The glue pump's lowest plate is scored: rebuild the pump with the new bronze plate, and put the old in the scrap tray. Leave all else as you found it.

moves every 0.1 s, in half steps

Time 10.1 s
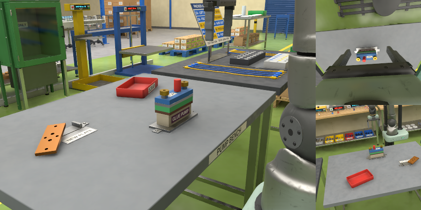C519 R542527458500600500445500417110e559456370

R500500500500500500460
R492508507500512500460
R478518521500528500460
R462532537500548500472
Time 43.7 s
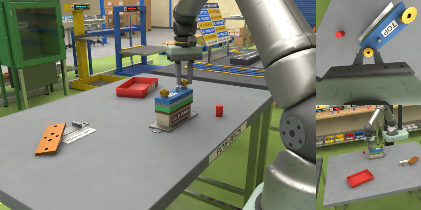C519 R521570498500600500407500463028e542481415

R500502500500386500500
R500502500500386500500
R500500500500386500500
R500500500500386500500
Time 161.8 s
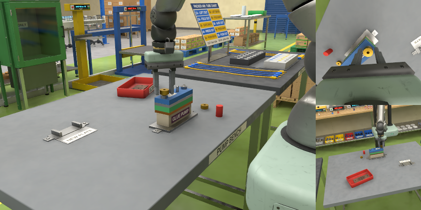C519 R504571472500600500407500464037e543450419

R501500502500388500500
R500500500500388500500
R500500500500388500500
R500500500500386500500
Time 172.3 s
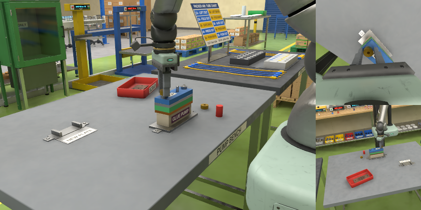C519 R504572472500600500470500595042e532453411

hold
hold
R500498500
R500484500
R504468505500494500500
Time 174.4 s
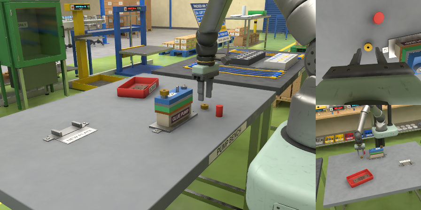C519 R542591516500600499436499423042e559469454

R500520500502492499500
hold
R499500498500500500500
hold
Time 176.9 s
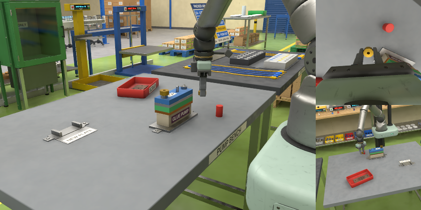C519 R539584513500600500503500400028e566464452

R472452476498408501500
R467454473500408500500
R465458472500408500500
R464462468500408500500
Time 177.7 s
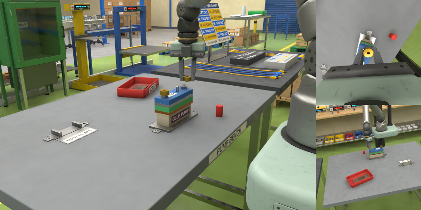C519 R523568499500600500599500486028e573456445

R485510488500460500500
R494508494500480500500
hold
R500500500
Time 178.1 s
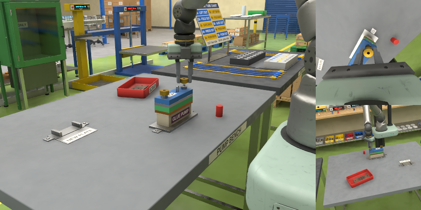C519 R521569498500600500600500505028e573457446

hold
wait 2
R501504502
R501508502
R499510503
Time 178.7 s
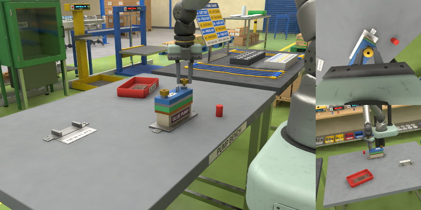C519 R521570498500600500600500505028e573458446

R498508501500502500500
R500504500500512500500
R500504500500528500500
R500504500502564499500
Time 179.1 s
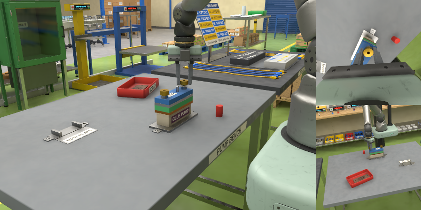C519 R521571498500600500600500495028e572458447

R500504500502598499500
R500504500500612500500
R500504500500616500500
R500504500500616500500
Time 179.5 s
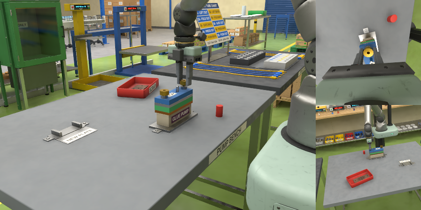C519 R521571498500600500565500424028e565456443

R500504500500614500500
R500504500500616500500
R500504500500616500500
R500504500500616500500
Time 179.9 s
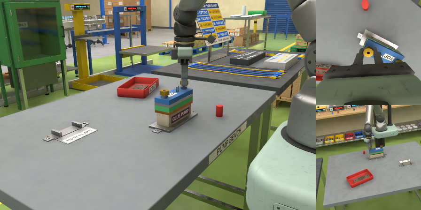C519 R521571498500600500484500401028e559455439

R500504500500616500500
R499504498500616500500
R499504498500616500500
R500504500500616500500
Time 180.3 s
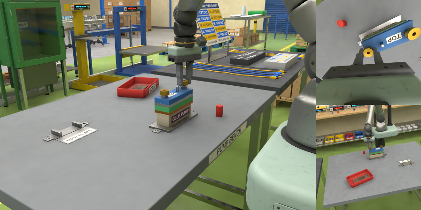C519 R521571498500600500414500450028e552455435

R500504500500616500500
R500504500500614500500
R500504500500616500500
R500504500500616500500
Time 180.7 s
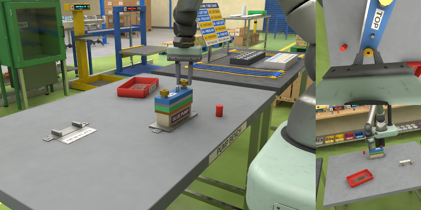C519 R521571498500600500406500534028e545456431

R500504500500616500500
R500504500500616500500
R500504500500616500500
R500504500500616500500
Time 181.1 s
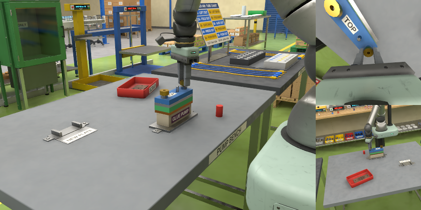C519 R521571498500600500467500594028e537458427

R500504500500616500500
R500504500500614500500
R500504500500606500500
R500504500500568500500
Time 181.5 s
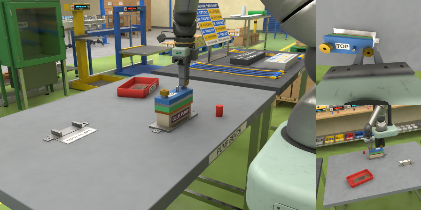C519 R521571498500600500549500587028e529461424

hold
hold
hold
R500500500
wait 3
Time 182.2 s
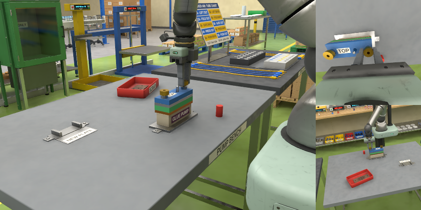C519 R521571498500600500557500582028e528462423

R500502500500490500510
R500502500500472500509
R500500500500436500500
R500498500500404500500
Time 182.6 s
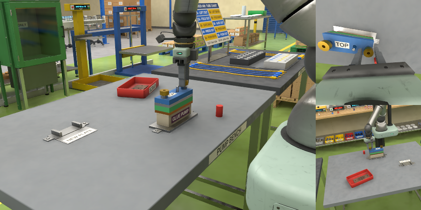C519 R521571498500600500525500597037e531461424

R500498500500390500500
R500500500498388501500
R500498500498388501500
R500498500500388500500
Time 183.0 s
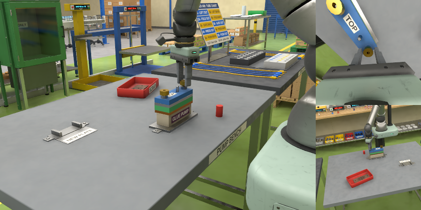C519 R521571498500600500442500582037e538457428

R500498500500388500500
R500500500500388500500
R500500500500386500500
R500500500500386500500
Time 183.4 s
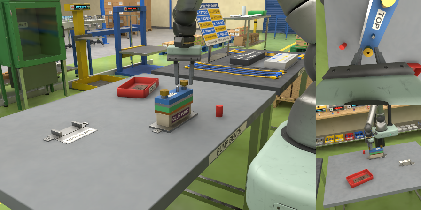C519 R521571498500600500400500508037e546455432

R500500500498388501500
R500500500498388501500
R500500500500388500500
R500500500500388500500
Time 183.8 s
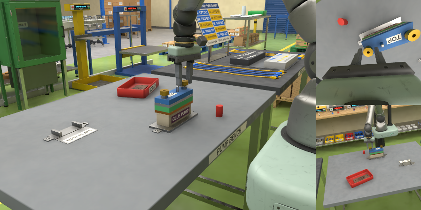C519 R521571498500600500430500429037e553455435

R499500498500388500500
R500500500500388500500
R502500499500388500500
R500502500500388500500
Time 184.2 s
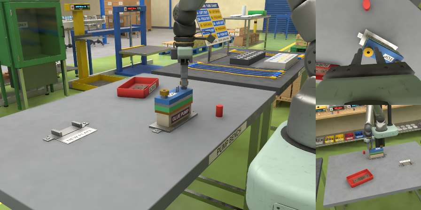C519 R521571498500600500509500400037e559455439

R500502500500388500500
R500500500500386500500
R500500500500386500500
R500500500500388500500
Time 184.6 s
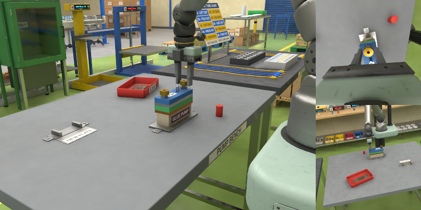C519 R521571498500600500582500443037e566456443

R500500500500388500500
R500500500500398500463
hold
R500500500500506500500
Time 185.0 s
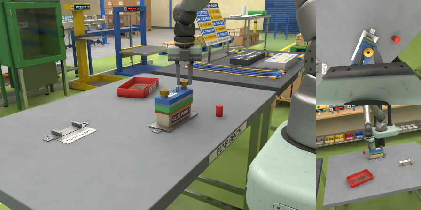C519 R521571498500600500600500494028e571457446

R500500500500560500500
R500500500500598500500
R500500500500612500500
R500500500500612500500
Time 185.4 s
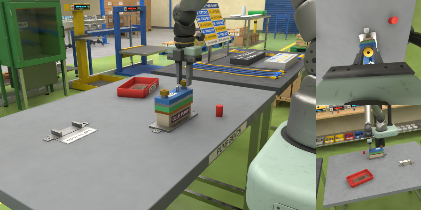C519 R521571498500600500570500429028e566456443

R500500500500612500500
R500500500500614500500
R500500500500614500500
R500500500500612500500
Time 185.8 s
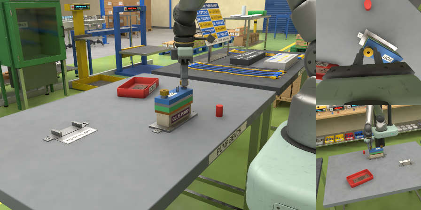C519 R521571498500600500491500400028e559455439

R500500500500612500500
R500500500500612500500
R500500500500612500500
R500500500500612500500
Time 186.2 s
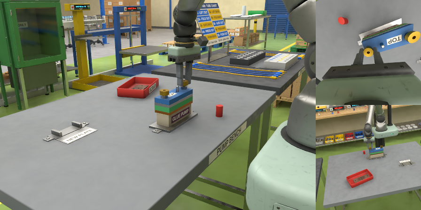C519 R521571498500600500418499443028e553455436

R499500498500614500500
R499500498500614500500
R499500498500612500500
R499500498500612500500
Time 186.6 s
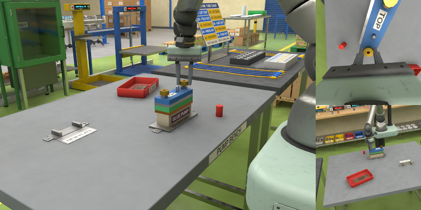C519 R521571498499600500403499526028e546455432

R499500498500612500500
R499500498500612500500
R499500498500612500500
R499500498500612500500
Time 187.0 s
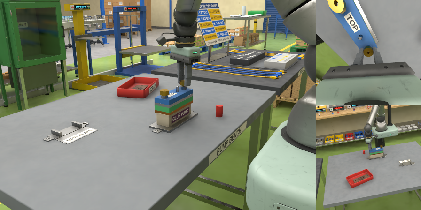C519 R521571498500600500458499591028e539457428

R499500498500612500500
R498500501500614500500
R498500501500614500500
R498500501500604500500
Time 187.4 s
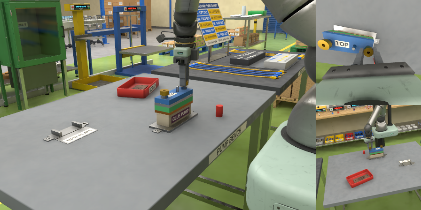C519 R521571498500600500541500591028e531460424

R498500501500564500500
hold
hold
hold
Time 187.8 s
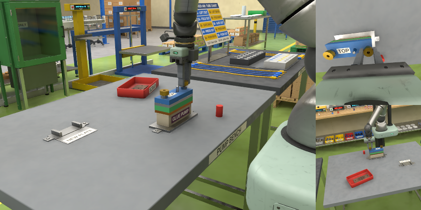C519 R521571498500600501558500582028e528462423

R498500501500488500510
R498500501500470500509
R500500500500434500500
R502500499498402501500
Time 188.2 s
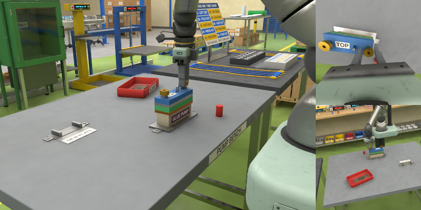C519 R521571498500600500525500597037e530460424

R502500499500390500500
R500500500500388500500
R500500500500386500500
R501500502500386500500
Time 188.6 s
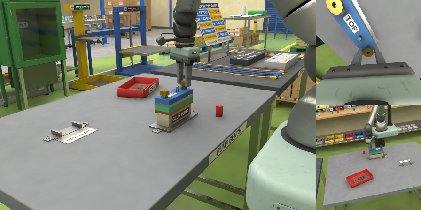C519 R521571498500600500442500581037e538457428

R500500500500388500500
R499500498500388500500
R500500500500388500500
R500500500500388500500
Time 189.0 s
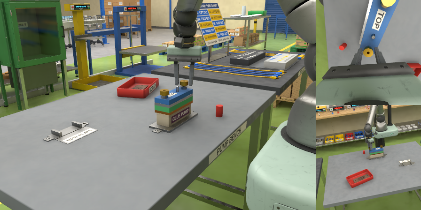C519 R521571498500600500400500508037e546455432

R500500500500388500500
R500500500500388500500
R500500500500388500500
R500500500499386498500
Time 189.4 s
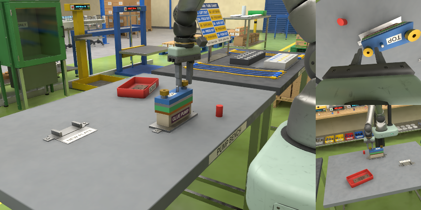C519 R521571498500600500430500429037e553455435

R500500500499386498500
R500500500500388500500
R500500500500388500500
R500500500500388500500
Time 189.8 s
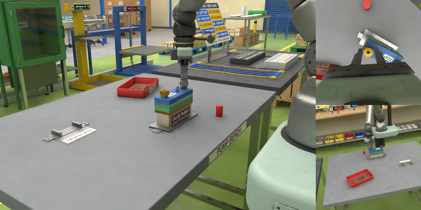C519 R521571498500600500509500400037e559455439

R500500500498388501500
R502500499498388501500
R500500500500388500500
R500500500500388500500
